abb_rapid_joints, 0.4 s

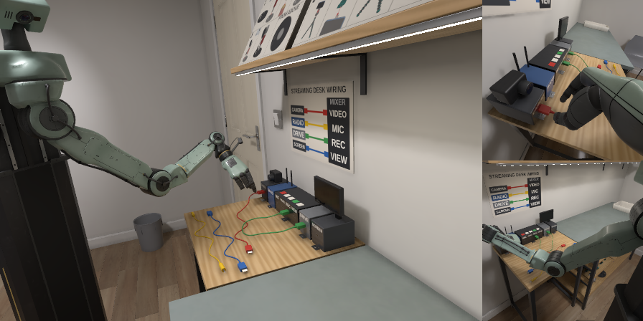R joints -75 41 70 -45 -108 116, 406 596 77, 30 30 -91, 67 -74 -3, 15, tips 19 32 148, 20 81 150, 8 52 81, -13 50 73. Torso joints 556. Base. Camera 939 -498 504, -45 86 -24, 89 44 -10
MoveAbsJ [-75.0,41.1,70.5,-44.8,-107.7,116.0], vmax, fine, tool0;
g_MoveTo 15.4;
Set_thumb [18.6,32.0,148.2];
Set_index [20.1,80.5,150.1];
Set_middle [8.4,52.5,80.5];
Set_ring [-13.3,50.0,73.0];
Set_torso [556.5];
Set_base [0.0,0.0,0.0];

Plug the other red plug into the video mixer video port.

MoveAbsJ [-69.7,30.3,91.0,-45.7,-108.1,82.9], vmax, fine, tool0;
g_MoveTo 14.0;
Set_thumb [19.0,32.6,149.1];
Set_index [19.8,80.8,150.1];
Set_middle [8.4,52.0,88.2];
Set_ring [-13.3,49.0,79.0];
Set_base [0.1,0.0,0.0];
